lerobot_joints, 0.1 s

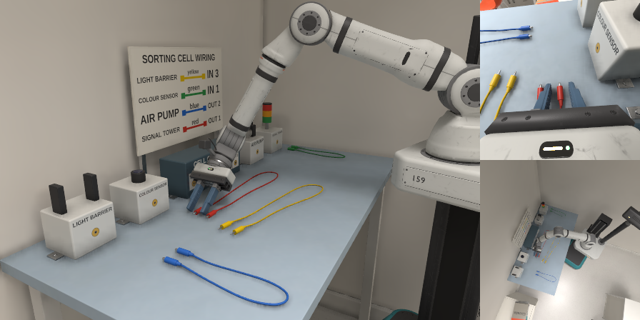R joints 58 62 89 -102 -47 39, 528 -446 15, 71 22 -67, 29 -96 0, 33. Torso joints 548. Base. Camera 1032 271 406, -65 -71 -29, -74 68 -1
{"j1.pos": 58.0, "j2.pos": 62.4, "j3.pos": 88.7, "j4.pos": -101.9, "j5.pos": -47.3, "j6.pos": 39.4, "grip.pos": 30, "t1.pos": 548.0, "forward.pos": 0.0, "left.pos": 0.0, "turn_left.pos": 0.0}

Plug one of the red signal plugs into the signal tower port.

{"j1.pos": 57.8, "j2.pos": 62.7, "j3.pos": 88.4, "j4.pos": -102.4, "j5.pos": -47.2, "j6.pos": 40.1, "grip.pos": 0, "t1.pos": 547.6, "forward.pos": 0.1, "left.pos": 0.0, "turn_left.pos": 0.0}
